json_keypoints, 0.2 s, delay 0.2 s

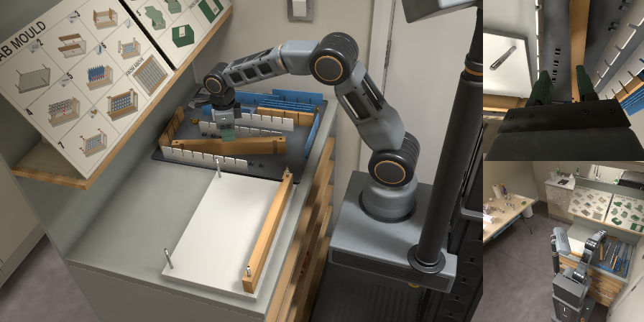R 547 -25 113, 0 0 -100, 40 -92 0, 42. Base. Camera 18 934 968, 34 -66 -67, -92 -37 -10
{"arm": {"points": [547.0, -25.7, 232.9, 534.3, 2.9, 113.0, 559.0, -53.8, 112.8]}, "base": [0.0, 0.0, 0.000]}

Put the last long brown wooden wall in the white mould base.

{"arm": {"points": [567.1, -48.2, 200.5, 557.3, -18.8, 80.5, 576.1, -77.7, 80.5]}}
